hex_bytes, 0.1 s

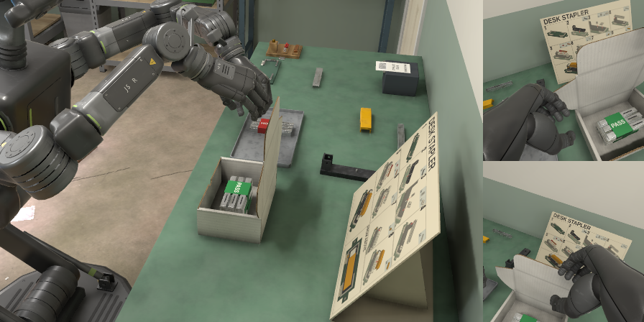R 12 530 1003, 21 90 37, 97 -13 -22, 34, tips 15 21 124, 21 70 126, 4 70 125, -12 71 122, -28 75 109. L 27 653 1198, -9 89 -44, -98 0 21, 24, tips 15 -26 125, 21 -65 125, 4 -65 126, -13 -66 122, -27 -68 109. Base. Camera 845, 1 56 83, 100 -1 0

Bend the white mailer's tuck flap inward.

8048F583A7D57A67EFADB7FF7A18018008008008008008008007DF8008007CB8017D472A77680F8B6801C58800800800800800800800800800800800800800800800800800800
